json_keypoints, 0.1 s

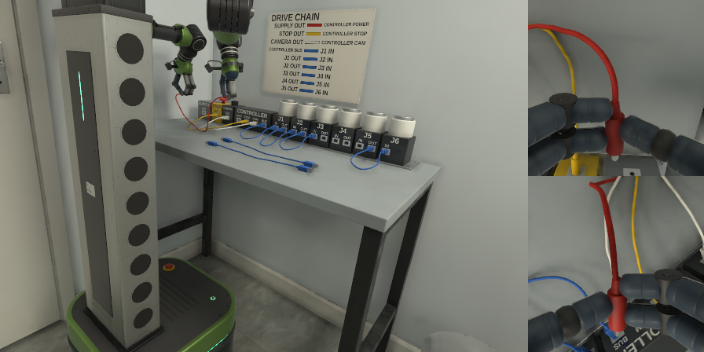R 328 9 958, 24 25 -94, 45 83 34, 5, tips 0 -11 126, 12 11 130, -12 12 130. L 335 279 940, 0 0 -100, 4 100 0, 5, tips 0 11 127, 12 -11 129, -12 -12 130. Base. Camera -510 -811 1062, 76 57 -32, 62 -78 8
{"right": {"points": [298.9, -20.8, 1070.3, 322.4, -1.2, 953.6, 333.5, 19.4, 962.0], "thumb": [0.0, -10.8, 126.3], "index": [11.5, 10.7, 129.5], "middle": [-11.5, 11.7, 129.9]}, "left": {"points": [335.2, 279.8, 1060.0, 335.4, 291.9, 939.9, 334.5, 266.9, 940.0], "thumb": [0.0, 10.8, 126.7], "index": [11.5, -10.8, 129.3], "middle": [-11.5, -11.6, 129.7]}, "base": [0.0, 0.0, 0.000]}

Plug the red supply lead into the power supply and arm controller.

{"right": {"points": [300.3, -15.8, 1071.7, 325.0, 7.0, 956.1, 333.7, 23.7, 963.0], "thumb": [0.0, -0.7, 119.6], "index": [11.5, 1.8, 124.5], "middle": [-11.5, 2.2, 125.0]}, "left": {"points": [337.1, 282.2, 1061.4, 338.0, 292.7, 941.4, 336.2, 272.7, 941.3], "thumb": [0.0, 1.2, 120.8], "index": [11.5, -2.6, 125.2], "middle": [-11.5, -2.3, 125.2]}}
